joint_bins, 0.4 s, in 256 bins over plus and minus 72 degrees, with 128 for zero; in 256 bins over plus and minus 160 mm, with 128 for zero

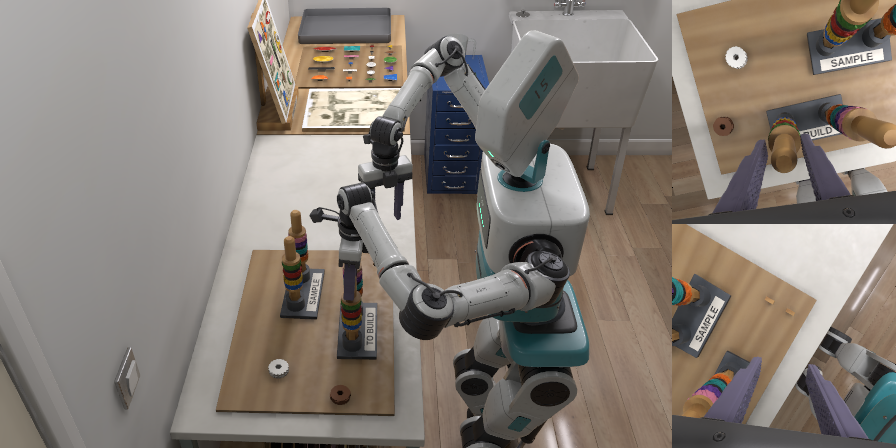R joints 145 23 -125 108 -44 73 131, 380 -98 236, 0 0 -100, -94 -35 0, 59. L joints 104 36 -82 99 -79 102 60, 461 153 221, 6 0 -100, -7 -100 0, 44. Torso joints 364. Base. Camera 386 1319 1335, 7 -78 -62, -100 -6 -4

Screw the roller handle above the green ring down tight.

128 128 128 128 128 128 128 118 127 125 127 121 131 131 125 82 128 128 128 128
